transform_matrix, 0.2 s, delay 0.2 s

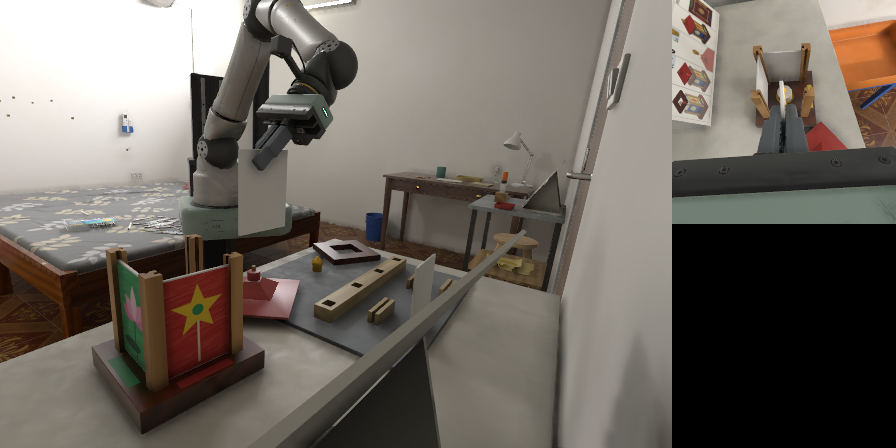R 622 -23 276, 30 -65 -70, -90 -43 1, 3. Base. Camera 1138 -149 320, -87 44 -25, 43 90 7
matrix: 0.308 -0.902 0.302 0.622 -0.627 -0.431 -0.649 -0.023 0.716 0.011 -0.698 0.276; gripper: 0.003
base: 0.000 0.000 0.000

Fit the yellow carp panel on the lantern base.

matrix: 0.291 -0.911 0.292 0.634 -0.632 -0.412 -0.656 -0.117 0.718 0.007 -0.696 0.298; gripper: 0.000
